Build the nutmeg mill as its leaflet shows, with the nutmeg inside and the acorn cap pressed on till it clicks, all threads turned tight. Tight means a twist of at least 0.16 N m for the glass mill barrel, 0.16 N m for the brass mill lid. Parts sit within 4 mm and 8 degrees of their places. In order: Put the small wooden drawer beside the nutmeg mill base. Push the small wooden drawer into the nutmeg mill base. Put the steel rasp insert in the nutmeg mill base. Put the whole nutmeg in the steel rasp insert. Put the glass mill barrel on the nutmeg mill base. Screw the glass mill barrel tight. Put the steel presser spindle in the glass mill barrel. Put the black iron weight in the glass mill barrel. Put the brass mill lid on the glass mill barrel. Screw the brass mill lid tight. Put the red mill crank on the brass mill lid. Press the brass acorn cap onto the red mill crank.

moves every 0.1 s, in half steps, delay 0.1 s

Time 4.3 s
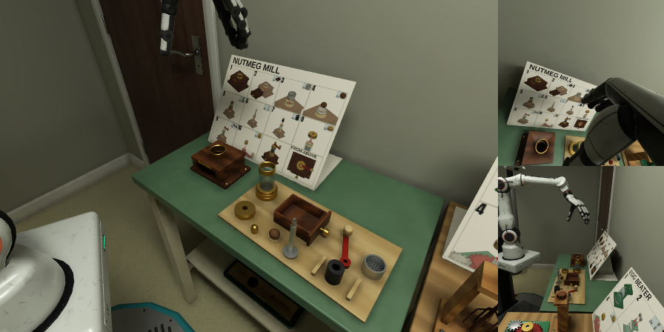C538 R474536412500600500590501543136t521484675i530648677m506649678r482650673l460647646e397479302

hold
hold
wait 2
Ri501500500r500491501l500499501
Ri502500500m502500500r500454496l502475509
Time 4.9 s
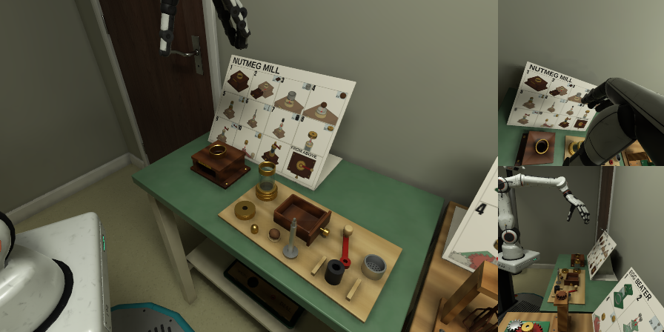C538 R474536413500600500590500543136t521484675i530648677m506649678r482650673l460647646e397479303

Ri503500500m503500500r502414462l507431500
Rr503423433l510412463
Rr503459429l507439435
Ri501500500r501491459l503477445
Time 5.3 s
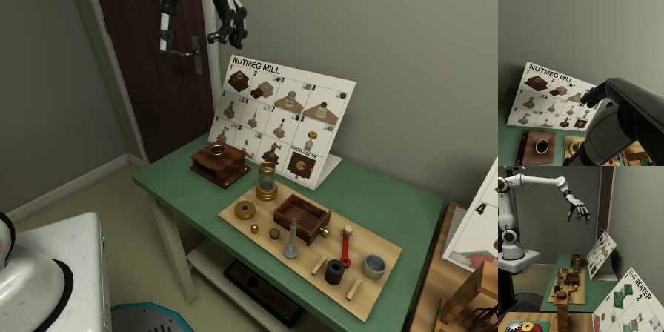C538 R474536413500600500590501543136t521484675i533648677m508649678r484565637l467577644e397479303

Rr501499486l500499472
Rr500500497l501500495
R506504492t500505501i500492501m500495500r500500498l501501495
R520516480500498500500t500510501i500487501m500489500
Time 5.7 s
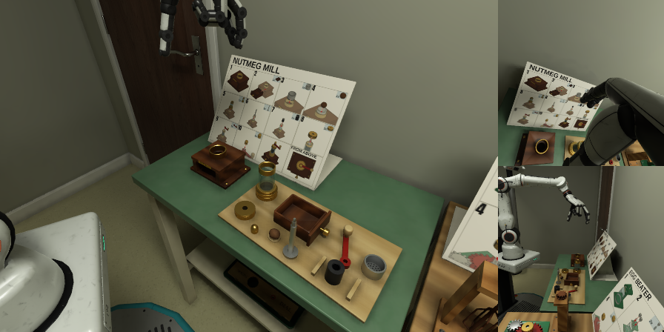C538 R474536413500600500590500543136t521484675i534648677m509649678r486557596l469554588e397479303

R535530465500494500500t500512501i500486500m500488500
R549544454500492500500t500513500i500489500m500488500
R559556445500492500500t500512500i500488500m500488500
R565562441503490499500t500513500i500488500m500488500
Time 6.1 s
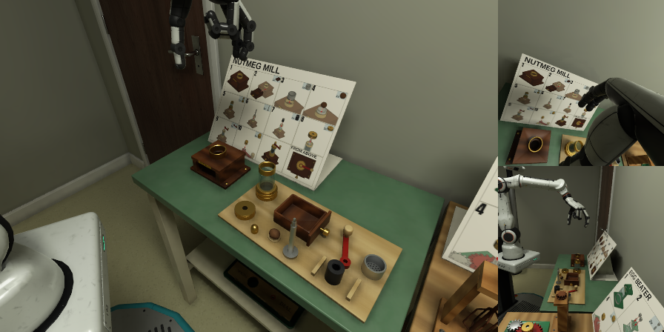C538 R481543406499600499589501546115t522498677i533632678m509636678r486557594l470555585e396479301

R569566436503488499500t500506500i500495500m500488500
R570570435501488498500t500505500i500496500m500495500
R569572437501488498500t500504500m500496500
R568572436501486498500t500506500i500496500r500501499l500501499
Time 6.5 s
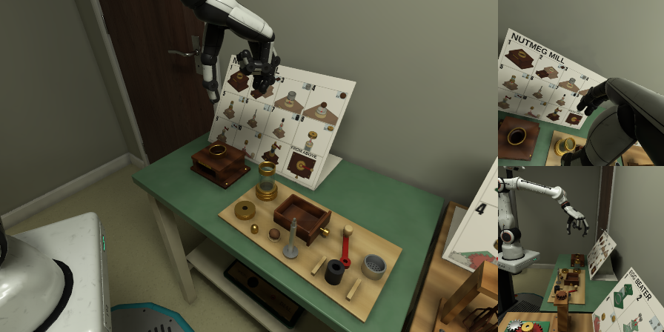C538 R496558393499600500584501554092t522509677i533622678m508622678r486557594l470555585e395479303

R567572438499486497500t500501500i500499500r500501500
R567574438499488497500t500505500i500498500m500497500r500500499
R566574439501488498500t499500500i500501500m500499500r500500501
R564576439501486498500l501499501
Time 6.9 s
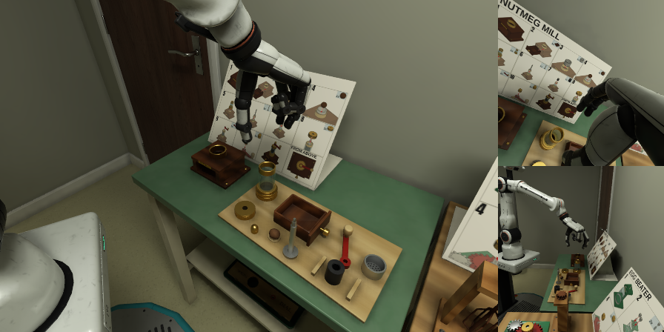C538 R511574380499600499578501563086t522513677i533619678m508620678r486557593l470556584e402479308

R564580439501486498500t500498500
R561582441501488498500t500499500
R555582443502490496500
R548578449502492496500
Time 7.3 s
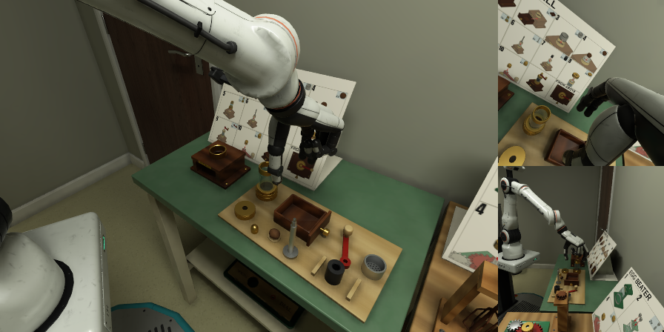C538 R525591367499600500571501571085t521513677i533620678m508620678r486557594l470555585e417481312

R533568460501492498500
R518556473
R506538485499498497500
R501516494
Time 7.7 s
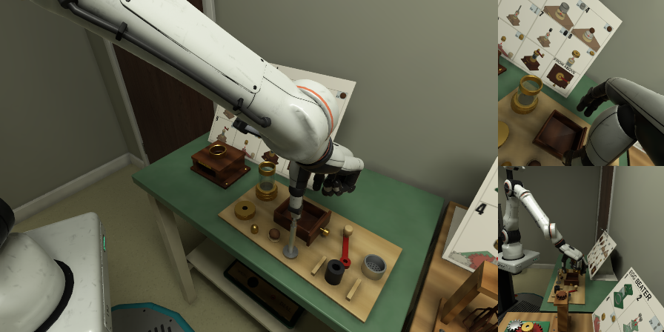C538 R533607358499600501566500575085t521513677i533620678m508620678r486557594l470555585e431485313

hold
hold
hold
hold
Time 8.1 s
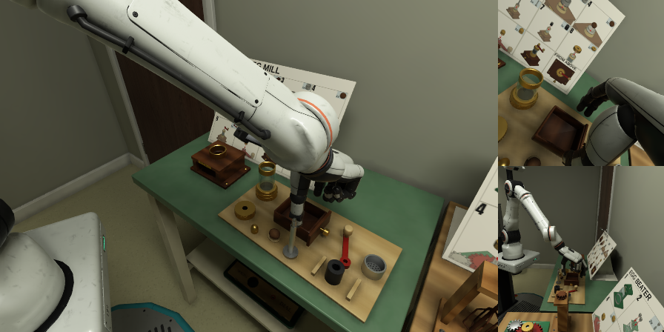C538 R533609357500600500566500575085t521513677i533620678m508620678r486557594l470555585e432485313

hold
R496498498
hold
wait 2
R496512498500502500500t500497500i500503500m500503500
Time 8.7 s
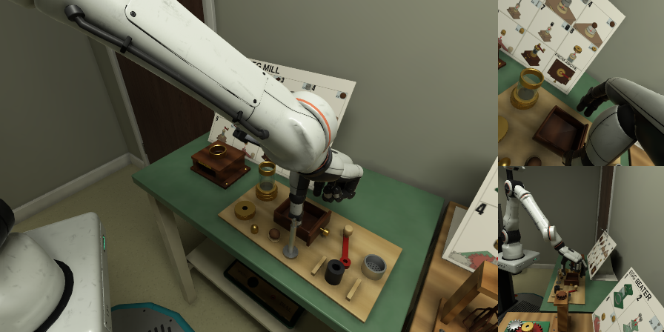C538 R533609357500600500566500575085t521513677i533620678m508620678r486557594l470555585e431485313

R495526498
R496534498500502500500
R498534499
R498530499
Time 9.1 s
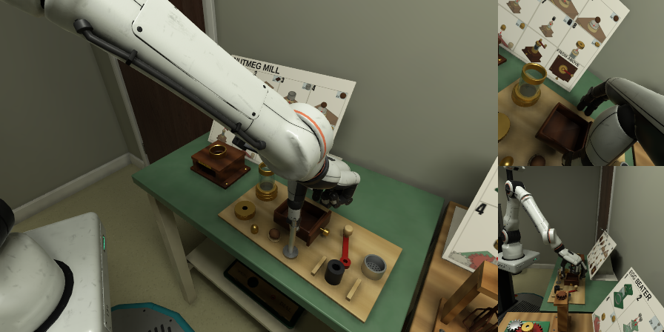C538 R532614357500600500567500574091t521511677i533623678m509622678r486557594l470555585e434486313

R498526499
R498514499
R498504499
hold
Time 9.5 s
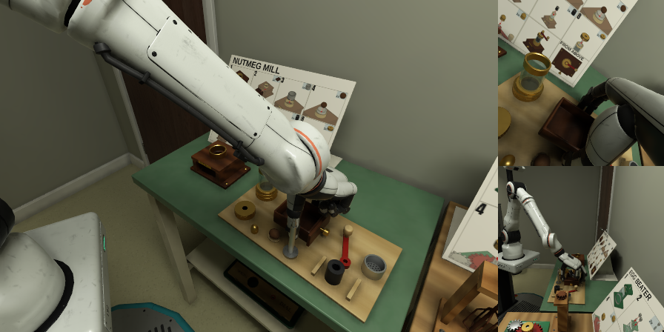C538 R532620357500600500567500574091t521510677i533623678m509622678r486557594l470555585e437488314

hold
Rt500504500i500497500m500497500
Rt500509500i500492500m500492500
Rt500513500i500488500m500488500
Rt500499500i500489500m500489500
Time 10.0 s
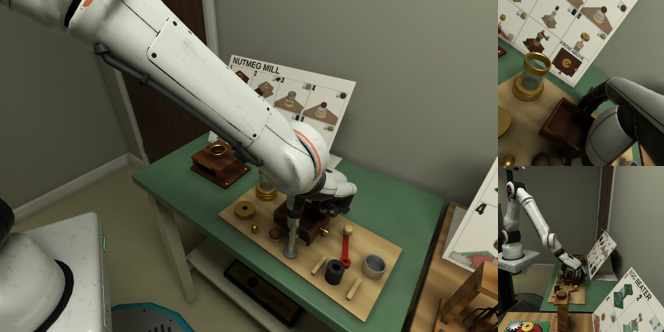C538 R532620357500600500567500574085t521514677i533620678m508619678r486557594l470555585e437488314

Rt501508500i500497500m500497500r500500498l500501498
Rt502523497i499494499m500493498r500500496l501500496
Rt503539494i499490499m500490497r500500496l501500496
Rt502535494i499486498m500486496r500500496l501501496
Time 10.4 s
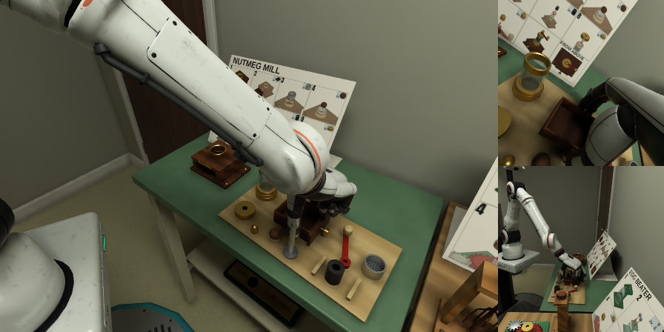C538 R532620357500600500567500574076t522517677i534614678m509614678r486557592l470556583e437488314

Rt501535494i499481498m500481496r500500496l501501496
Rr500500496
Rr500501496l500501497
Rr500501496l500501497
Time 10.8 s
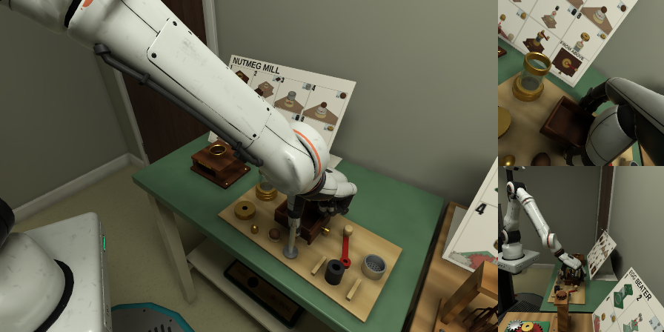C538 R532620357500600500567500574074t521520677i534615678m509615678r486557587l470556578e437488314

hold
R498494499r500501496l500501497
R498474499501504498500
R496450498501508498500
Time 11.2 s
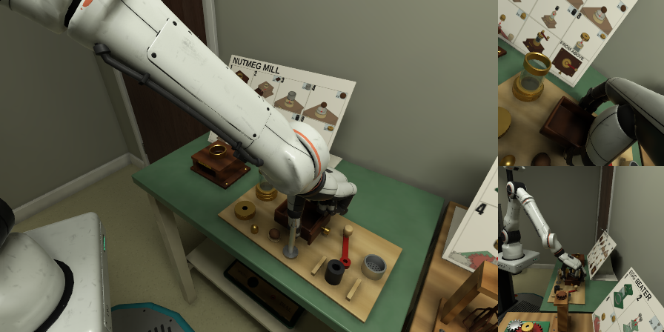C538 R532620357500600500567500574074t521519677i534614678m509615678r486558583l470558575e437487314

R489430500498516499500t503535494r499502498l500501498
R481420503496524498500
R473426506496524498500
R466442507496522498500r500502499
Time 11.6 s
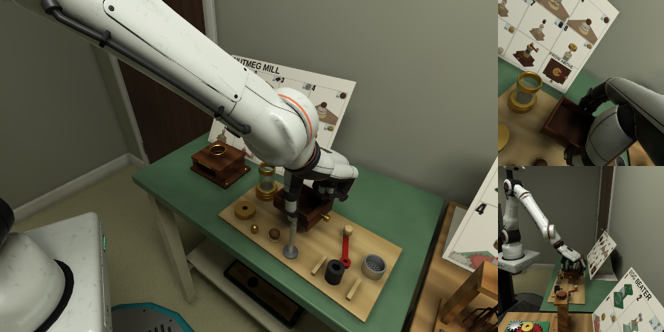C538 R530606357501600499576500565074t521519677i534614678m509615678r486559580l469559572e425483313

R462452507496522498500
R461454509496520498500
R458464510496520500500
R457478509496520500500
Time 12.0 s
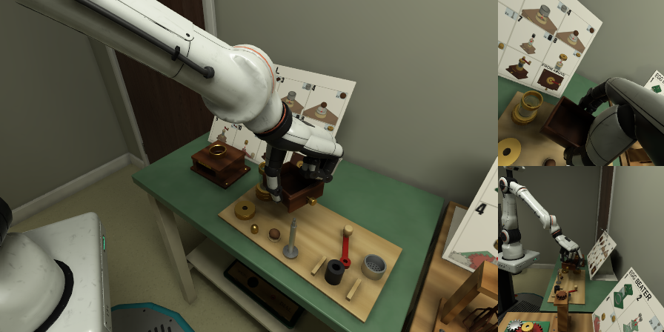C538 R522595359503600497586499552074t521519677i534614678m509614678r486561579l469559572e409480310

R454484510496520500500
R451484511498520499500
R451484513498520499500
R445490515496522500500
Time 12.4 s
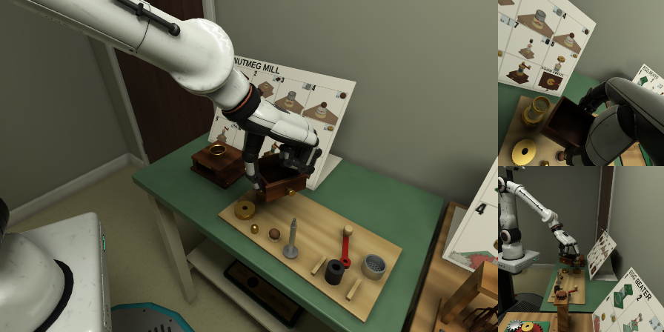C538 R513591361503600495593499538074t521519677i534614678m509614678r486561579l469559572e399479307

R443498516495524502500
R440502517496526500500
R429508521496530500500
R414516528493538501500
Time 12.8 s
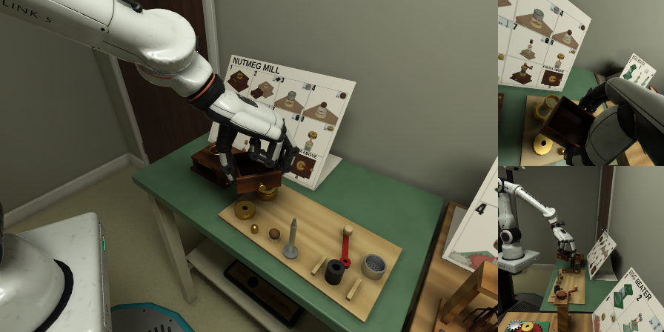C538 R500590365502600492598499519074t521519677i534614678m509614678r486561579l469559572e393480302

R403526532492544503500
R400536535492544503500
R396546537493546506500
R400554539492544508500
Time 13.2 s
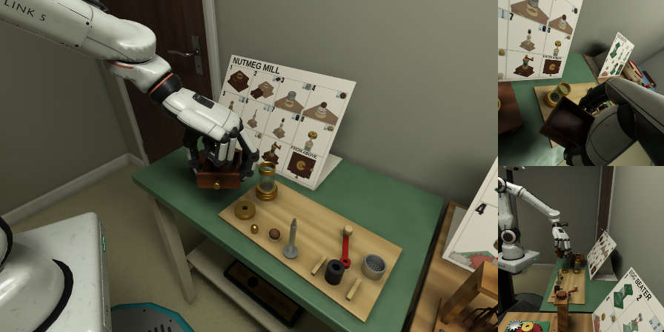C538 R480594371501599488599498487074t521519677i534614678m509614678r486561579l469559572e397479303

R405560542492542508500
R420564539494536508500
R438560536496528509500
R462554531497522507500
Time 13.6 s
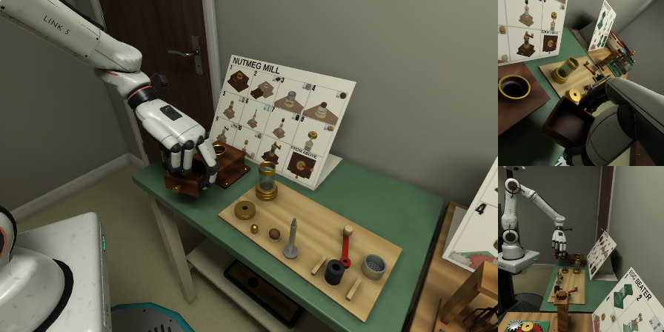C538 R460607380495599484590497457074t521519677i534614678m509614678r486561579l469559572e405480321

R483540523499514506500
R493520510
hold
R499498497501500503500
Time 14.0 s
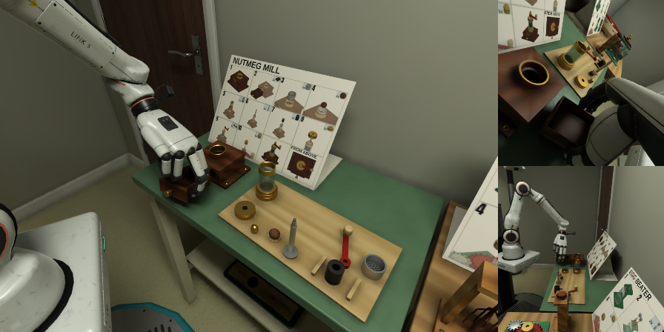C538 R454615385491598483585499447074t521519677i534614678m509614678r486561579l469559572e407484334

hold
R502500501
R508502506
R513504510
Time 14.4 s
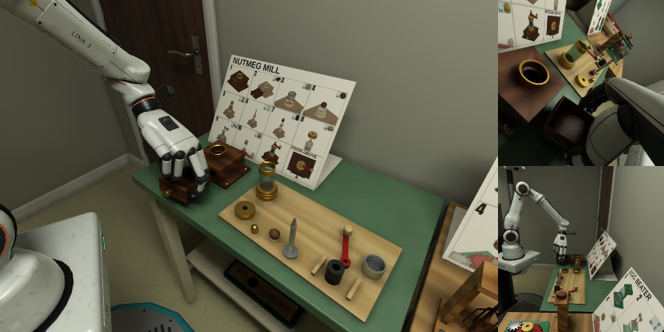C538 R454615385490598484585500447074t521519677i534614678m509614678r486561579l469559572e408484334

R512500512
R510498511
R506496507
R502494501503500499500
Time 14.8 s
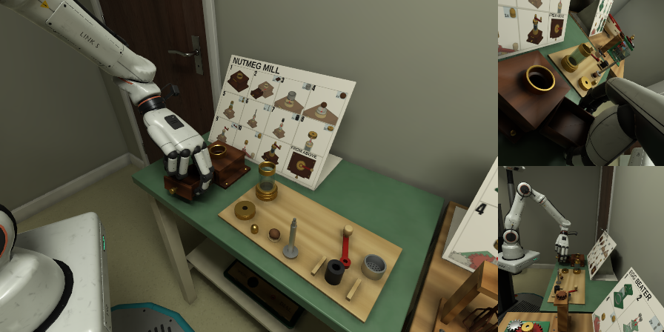C538 R457616388490598483585500447074t521519677i534614678m509614678r486561579l469559572e409485337

R499496497509500495500
R498502495516500489500
R499510493524500484500
R501512494526500485500
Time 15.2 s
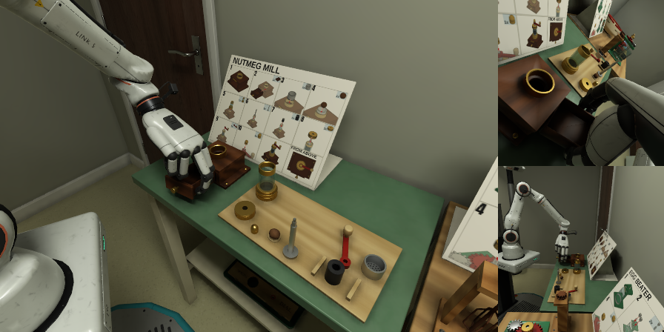C538 R457616389493599489585500447074t521519677i534614678m509614678r486561579l469559572e408484334

R503508493515502491500
R505502498506506496500t504536493
R502500505501514498500
R498500510500520500500
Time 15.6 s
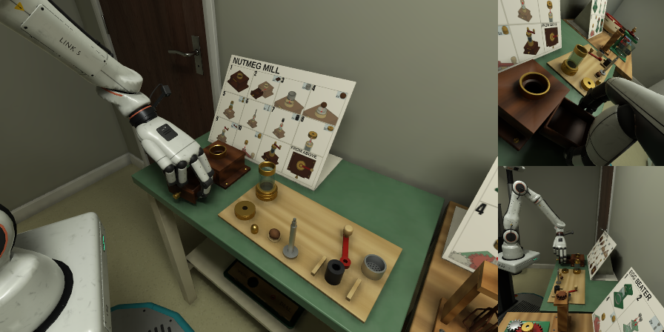C538 R458619389501600502584500445074t521519677i534614678m509614678r486561579l469559572e406482330

R500502511500516500500
R502500510500510500500
hold
R502498501500502500500
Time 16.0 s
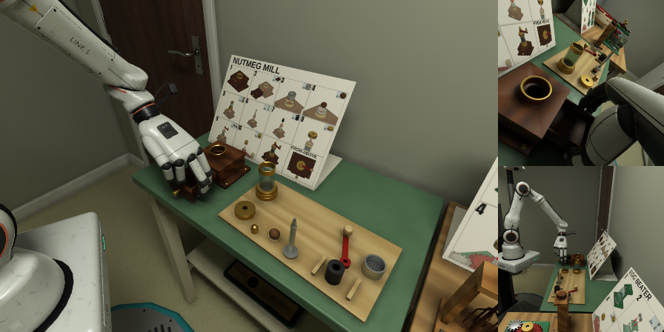C538 R458619391501600501577500436074t522519677i534614678m509614678r486561579l469559572e408484335

R501498498
hold
R502498501
R510498511
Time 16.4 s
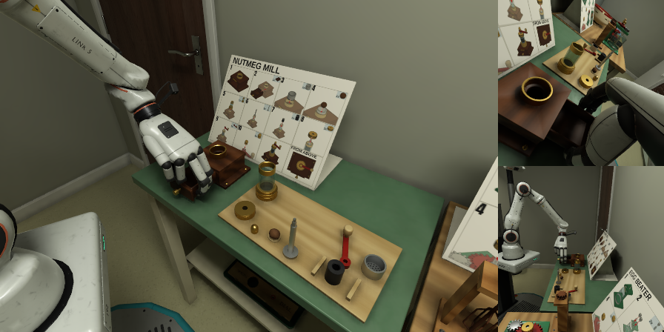C538 R458619392501600501577500436074t522519677i534614678m509614678r486561579l469559572e408484335

R517498521
R518500523
R515498520
R509498510
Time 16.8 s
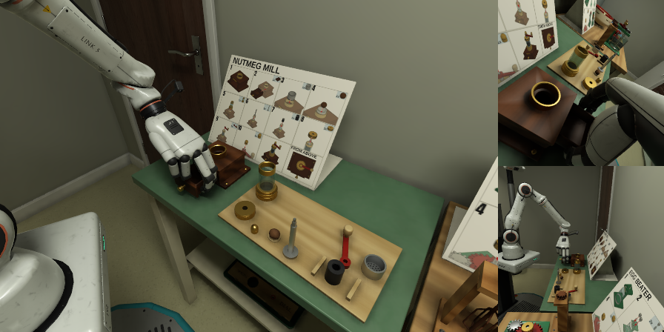C538 R461619396501600501577500436074t522519677i534614678m509614678r486561579l469559572e409485339

hold
hold
R499498497
hold
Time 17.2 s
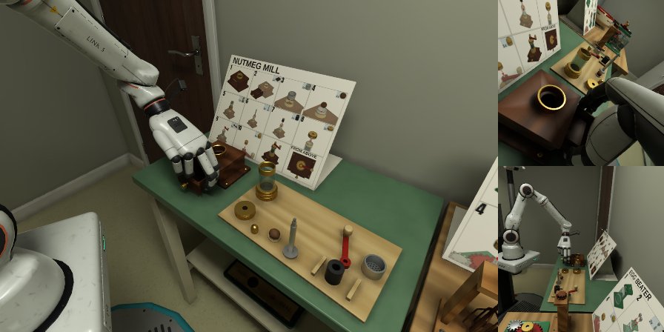C538 R462619397501600501577500436074t522519677i534614678m509614678r486561579l469559572e410486340

hold
R500498496
hold
hold
Rt502533494i498484498m499484496
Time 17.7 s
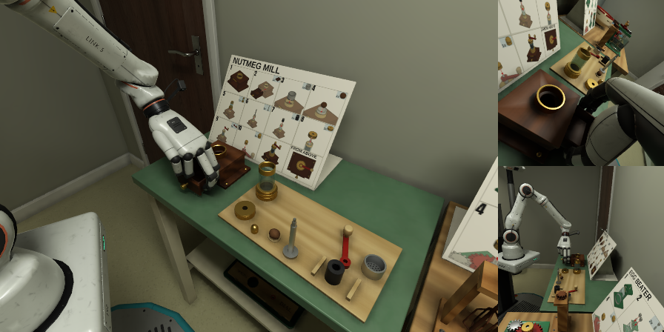C538 R462619397501600501577500436074t522519677i534614678m509614678r486561579l469559572e410486339

Rt501515499i499493500m500493499
Rt500499500i500501500m501500500
Rt500499500m500501500
Rt500499500i500502500m500502500
Rt500499500i500502500m500502500
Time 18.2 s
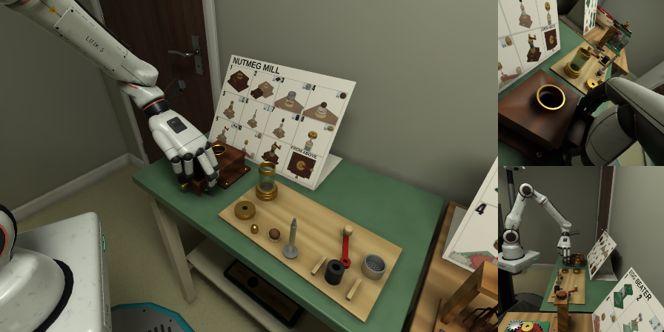C538 R462619397501600501577500436078t522516677i534616678m509616678r486561579l469559572e410486339

Rt500497500i500504500m500504500
Rt500490500i500509500m500509500r500498506l501498505
Rt499488500i500511500m500511500r500498505l500498505
Rt499491500i500508500r500497510l501497509
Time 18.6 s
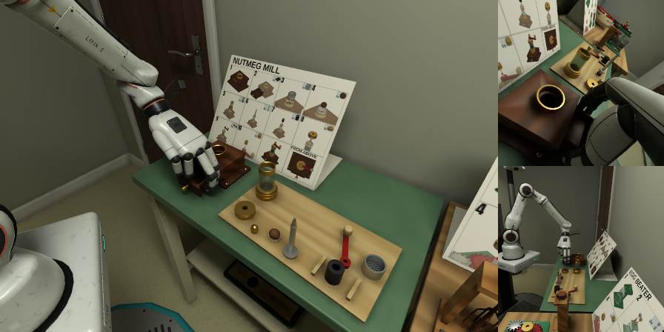C538 R462619397501600501577500436091t522510677i534623678m509622678r486560582l469558575e410486339

Rt499497500r500499506l500499505
Rr500500505l500500504
Rr500500503l501500502
Rr500500503l501500502
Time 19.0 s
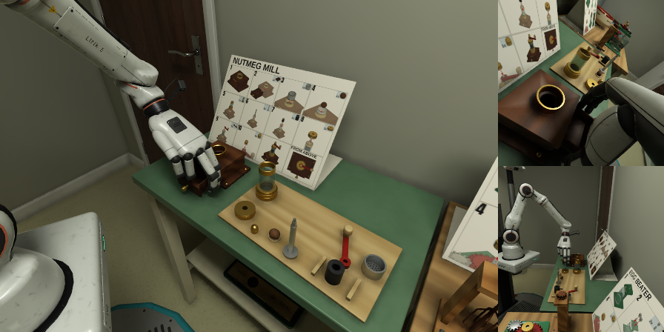C538 R462619397501600501577500436102t521505677i534628678m509628678r486558590l469556581e410486339

Rl501500502
Rr500499502l500500502
Rl500499502
hold
R488496484
R470492463
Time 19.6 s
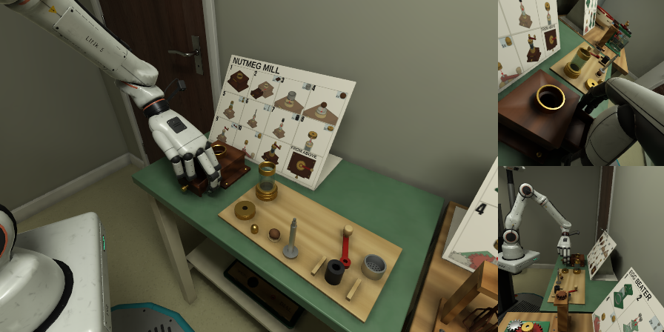C538 R462619397501600501577500436102t521505677i534628678m509628678r486557594l469555585e410486339

R461494450
R461500446
R476504450503500499500
R495506456
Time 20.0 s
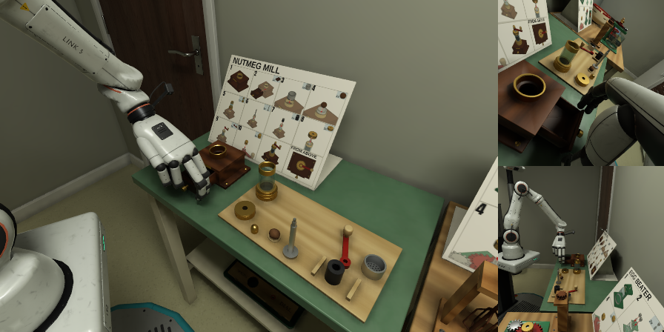C538 R454618387502600502577500436102t521505677i534628678m509628678r486557594l469555585e406483331

R513508460503500499500
R529506465503500497500
R531502479502498496500
R526500496
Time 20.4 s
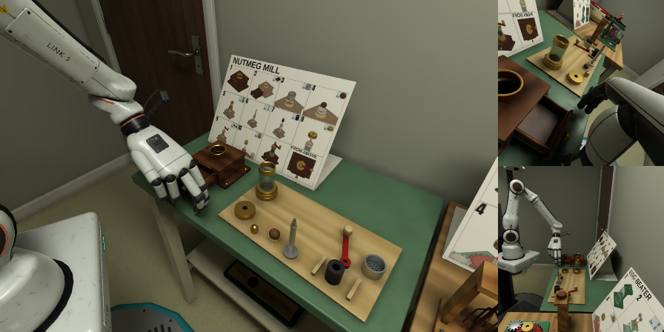C538 R457620379503600505577501436102t521505677i534628678m509628678r486557594l469555585e405481325

R526496516501500498500
R530494531
R532494536
R531496538
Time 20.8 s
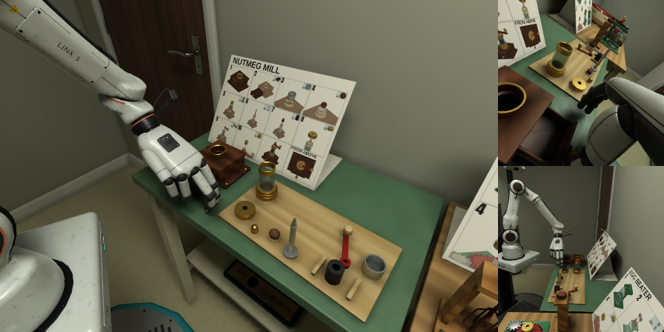C538 R463620382504600506577501437102t521505677i534628678m509628678r486557594l469555585e407482327

R531498538t501500500
R532498536
R527498529
R514498517
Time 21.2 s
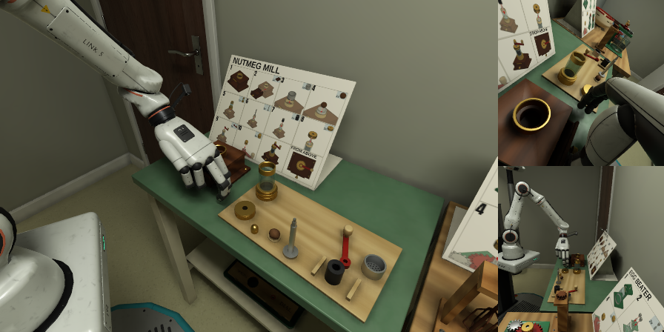C538 R470619391504600505577500437102t521505677i534628678m509628678r486557594l469555585e411484334

R508498508
R507498505
hold
R502498501
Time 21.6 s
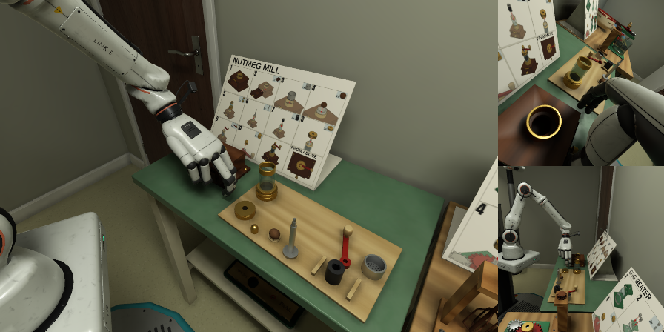C538 R472619394504600505577500437102t520505677i534628678m509628678r486557594l469555585e412485337

Rt503500500
hold
Rm500499500
R496488489t503505500i500495500m500493500
R490476478t502511500i500490500m500488500
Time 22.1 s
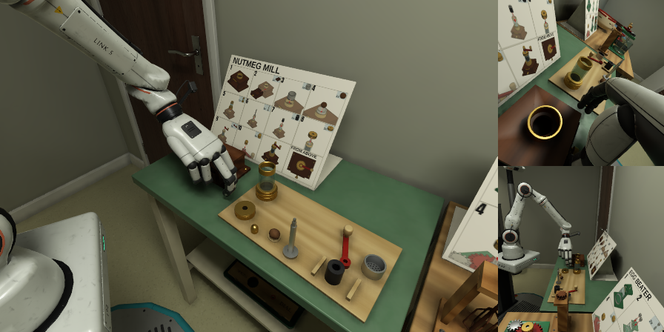C538 R473619394504600505578500437102t519505677i534628678m509628678r486557594l469555585e412485337

R512466464500502500500t501511500i500490500m500488500
R546462450t500499500i500489500m500488500
R574464441497504501500i500489500m500488500
R587468436497506501500i500488500m500494500
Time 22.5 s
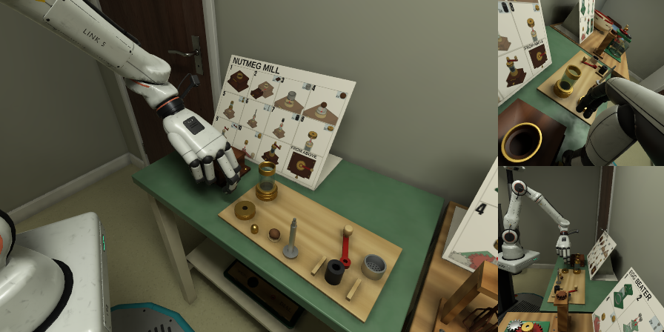C538 R478612385504600506577500436081t521512677i534615678m509612678r486557594l469555585e410482329

R592470434i500494500m500495500
R591474433498504499500t500503500i500499500
R593476432496506498500t500513500i499496499m499494499r500500498l501501498
R592480434496506498500t500504500i500498500m500499500r499500500l501500500
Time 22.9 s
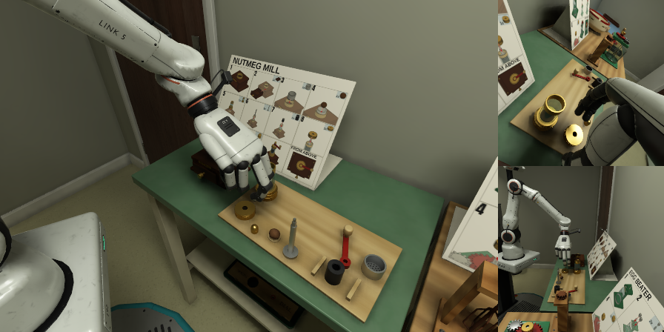C538 R498606371502600505575502434075t521510677i534607678m509606678r486557594l469555585e412481322

R593482432496504498500t500506500
R594484430496504498500t500507500i500501500r500500501
R593486432496506498500t500507500i500500499
R595488433496506498500t501514499i499493499m500494498r500501498l500501498
